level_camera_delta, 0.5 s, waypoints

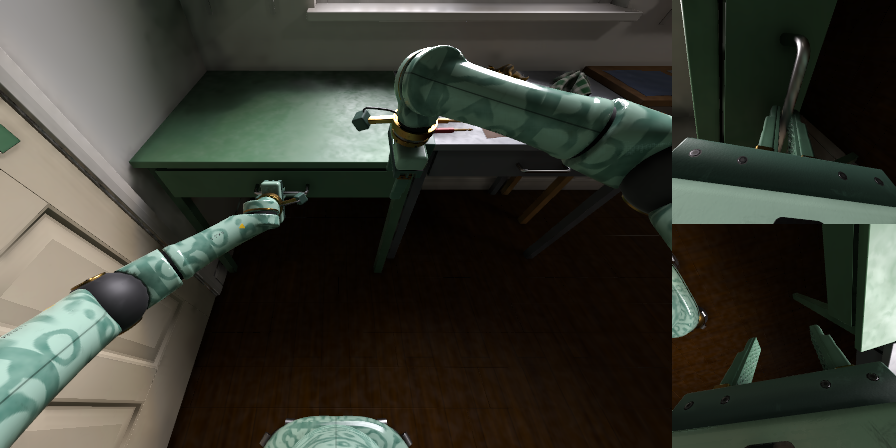R 123 339 385, -1 98 18, 1 -18 98, 66. L -171 522 529, 0 50 86, 1 86 -50, 12. Base. Head 0 52. Camera 1194, 0 79 61, 100 0 0

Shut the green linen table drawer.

R500500500500500500500 L500498505500499499488 B500500500
